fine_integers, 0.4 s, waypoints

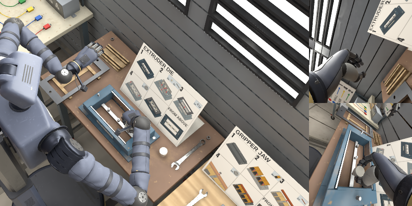R 428 -111 923, -1 -1 -100, 27 96 -1, 31, tips 14 24 124, 24 69 125, 7 70 125, -10 40 61, -21 40 55. L 520 236 1051, 71 41 -58, -69 26 -67, 20, tips 15 -29 124, 21 -64 125, 4 -64 125, -12 -65 121, -28 -66 109. Base. Camera -118 -780 2677, 36 34 -87, 76 -65 6
42783,-11089,92271,-4350,-31039,135,3074,1428,2359,12420,2387,6913,12547,656,6954,12550,-1004,3990,6088,-2117,3992,5504,52016,23567,105119,-14796,16212,-2479,2015,1495,-2910,12431,2085,-6425,12532,380,-6424,12505,-1234,-6494,12133,-2807,-6642,10937,0,0,0

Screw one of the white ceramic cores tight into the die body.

42855,-11106,92292,-17417,-26150,66,1619,1660,3766,12115,2273,6168,12323,634,6092,12229,-1005,4039,5818,-2129,4080,5271,51964,23534,105138,-14794,16206,-2474,1977,1510,-2906,12429,2083,-6430,12530,382,-6428,12502,-1235,-6454,12144,-2800,-6647,10935,6,-1,1
